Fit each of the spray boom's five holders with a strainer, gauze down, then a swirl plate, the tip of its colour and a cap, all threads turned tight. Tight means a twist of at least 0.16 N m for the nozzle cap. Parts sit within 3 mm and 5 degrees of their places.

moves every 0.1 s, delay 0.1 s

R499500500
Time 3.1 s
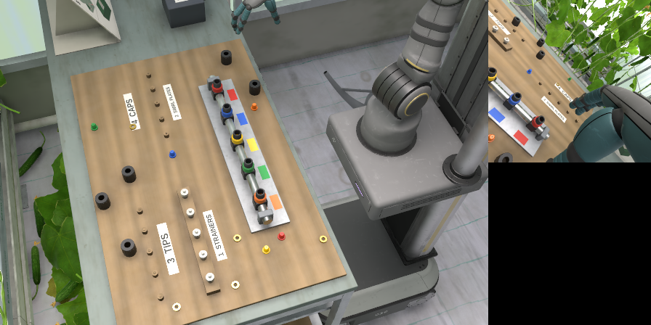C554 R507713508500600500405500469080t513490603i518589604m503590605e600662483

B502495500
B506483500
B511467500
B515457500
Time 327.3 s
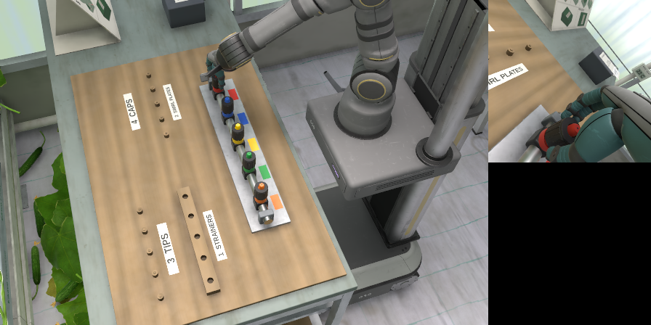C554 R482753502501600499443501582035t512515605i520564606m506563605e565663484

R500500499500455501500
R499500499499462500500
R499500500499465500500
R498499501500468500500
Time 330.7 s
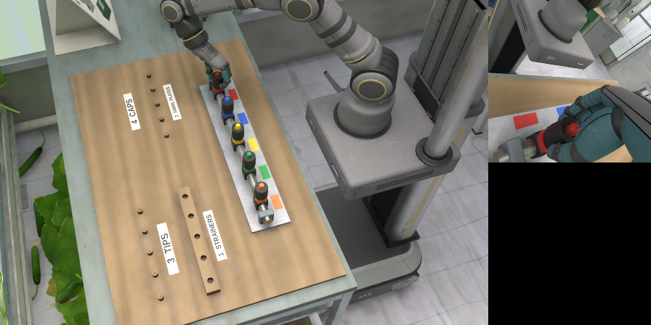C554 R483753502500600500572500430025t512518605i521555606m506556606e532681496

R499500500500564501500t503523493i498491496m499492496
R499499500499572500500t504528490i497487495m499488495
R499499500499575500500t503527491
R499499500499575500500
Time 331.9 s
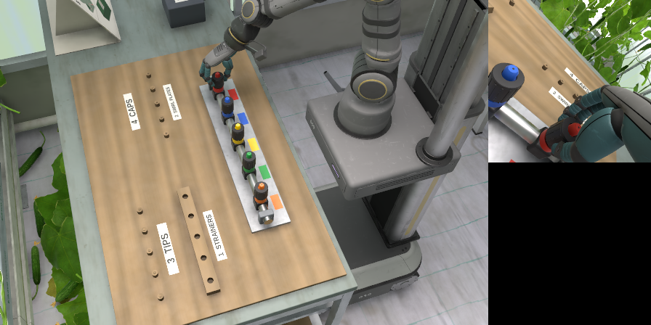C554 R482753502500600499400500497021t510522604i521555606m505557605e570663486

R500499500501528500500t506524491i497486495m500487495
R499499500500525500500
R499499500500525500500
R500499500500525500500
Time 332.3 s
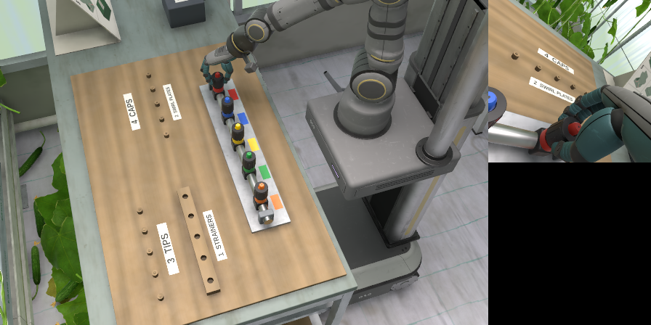C554 R482753502499600499403500525021t511522604i521555606m505557605e572662484

R500500500501530499500
R500500500501536499500
R499499500501541500500
R499499500501545500500t506523492i497484494m500486494
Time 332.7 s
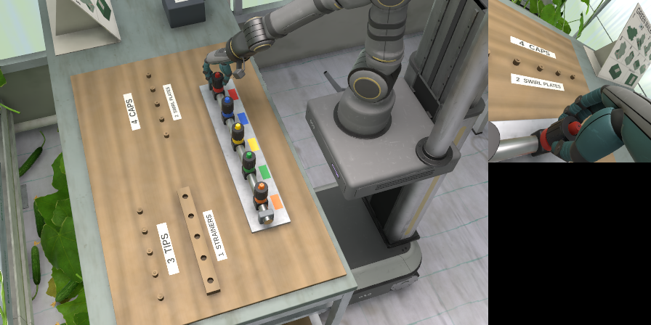C554 R483754502500600498418501557021t511523604i521556606m505557605e570662483

R499499500501548500500
R499499500501551499500
R500499500501551499500
R501499501501546499500
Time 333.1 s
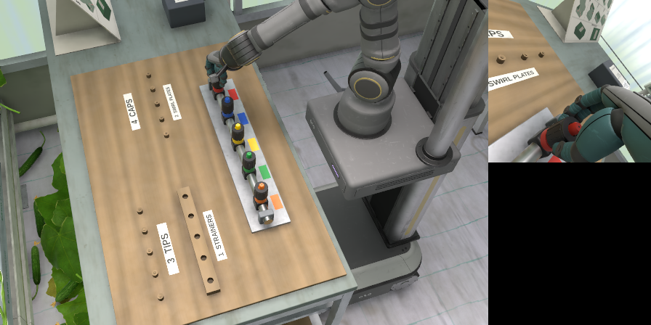C554 R482754502499600499460500592021t508523604i521555605m506558605e560664486

R501499501501535499500t512523492i497485495m498485494
R501499500500497500500
Rt515523492
Rt517524492m499484494
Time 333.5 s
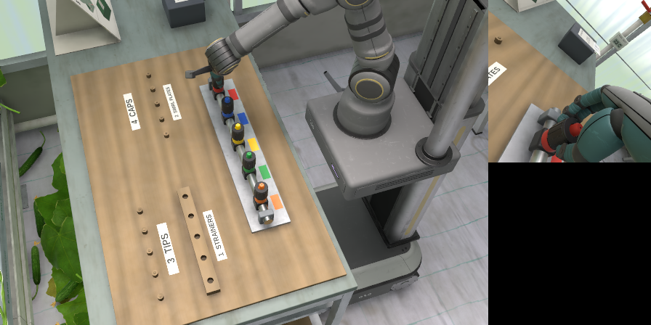C554 R482754502498600499485501599020t505523603i522554605m505558605e557665486

hold
hold
R500500500500500500500
hold
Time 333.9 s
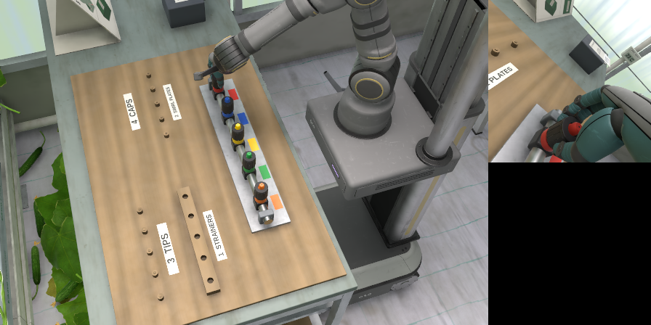C554 R482754502498600499476501597020t508523604i522555605m505557605e558665486

hold
Rt515524491i496485495
Rt512523492m499486495
Rt507511498i498493498m500493498
R500499500501500499500t499500500i500499500m501500500
R500499500501499498500t500499500i500501500m500501500
R500499499501497498500t501499500i500502500m500501500
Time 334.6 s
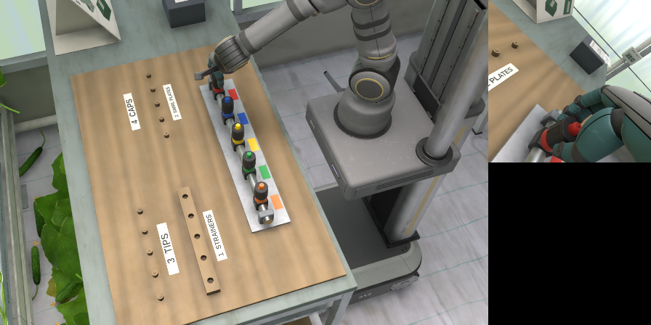C554 R482753502497600499476501597023t507521604i522556606m506559606e558665486

R500500500500491499500t501498500i500502500m499501500
R500500501500483499500t501496500i500503500m500502500
R499498501500469499500t502491500i499509499m500508499
R499495501500454499500t503487500i499516499m500514499
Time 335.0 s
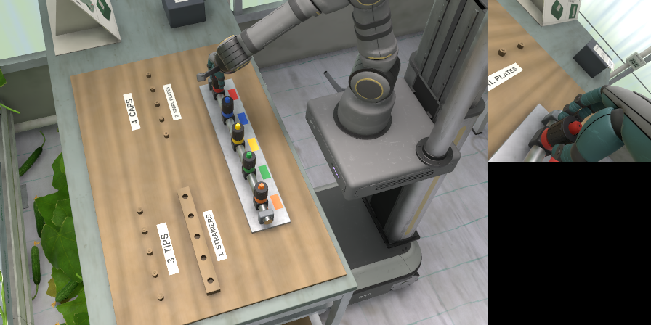C554 R482754502499600498460501592031t509518604i522560606m505563606e562664485

R499492500500448500500t503485500i498516499m500515499
R500490501500451500500i498510500m500509500
R499489500500457501500m500503500
R498487501500460500500t501498500
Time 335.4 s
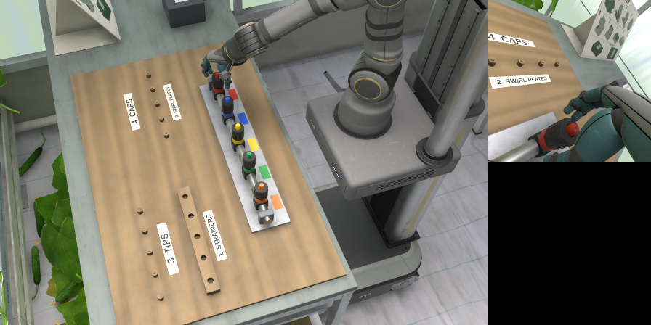C554 R483751501500600497421502561059t512504604i520575605m505576605e572662482

R498485501500462500500e513499508
R498482501500463500500
R498481500500472501500
R499480501
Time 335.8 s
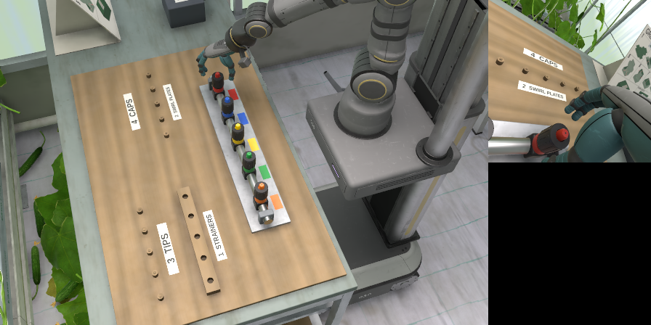C554 R482745502501600497402502518060t512503604i520576605m505576605e575662485

R499473501
R500465500
R499465500
R499471500
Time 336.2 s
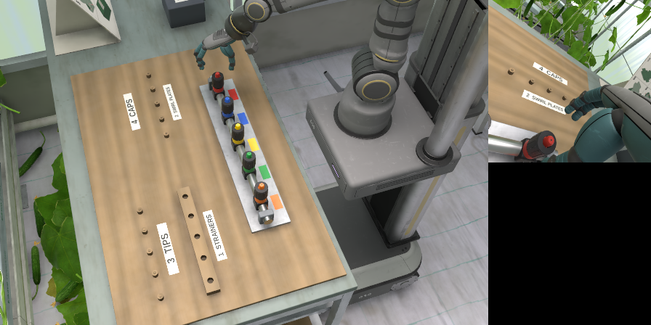C554 R482735502500600498401501513060t512503604i520576605m505576605e580662485

R499483500
hold
R500497500
hold
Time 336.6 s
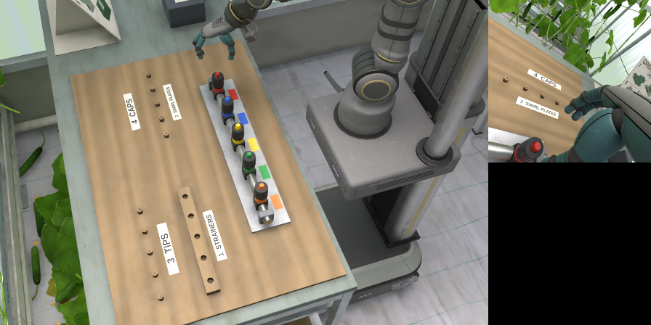C554 R482731502501600498401501513060t512503604i520576605m505576605e581662485

hold
hold
hold
hold
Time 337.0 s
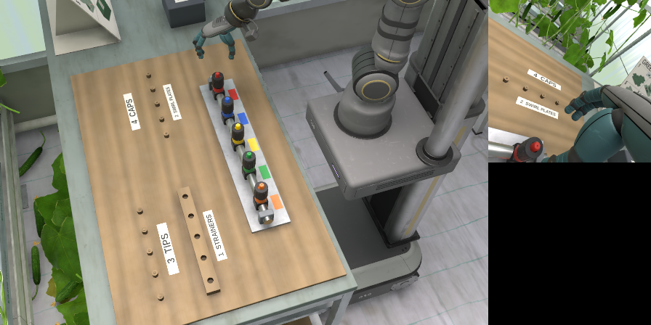C554 R482731502501600498401501513060t512503604i520576605m505576605e581662485

hold
hold
hold
hold
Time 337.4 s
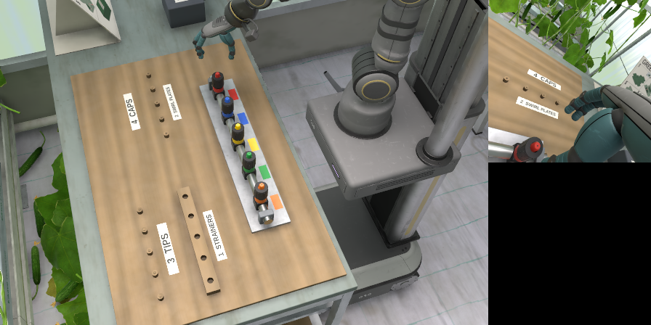C554 R482731502501600498401501513060t512503604i520576605m505576605e581662485

hold
hold
hold
hold
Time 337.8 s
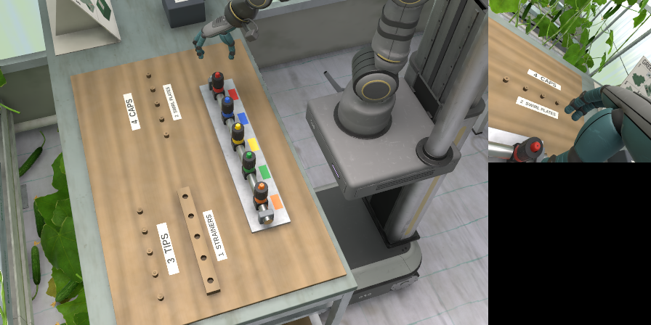C554 R482731502501600498401501513060t512503604i520576605m505576605e581662485

done
